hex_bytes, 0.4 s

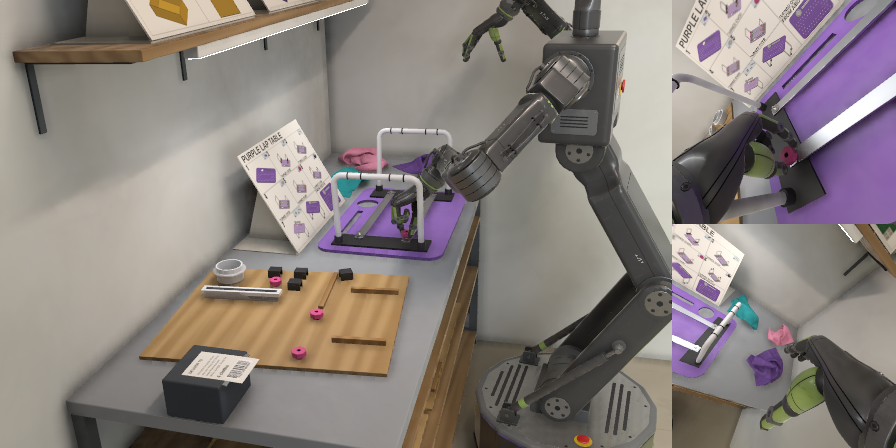R 448 332 2210, 1 100 0, -90 1 43, 96, tips 15 -12 123, 21 106 124, 4 106 125, -13 107 122, -28 104 102. L 153 698 1709, -5 99 -13, 95 0 -31, 5, tips -1 -32 125, 31 -60 126, 6 -45 70, -10 -41 62, -21 -40 56. Base. Camera 742, -2 36 93, 100 5 0

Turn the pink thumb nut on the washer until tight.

8008008008008008000008008008008008008008008008008008008008008008008037FB804800800800CD38BD87D8017577877FE800800800800800800800800800800800800
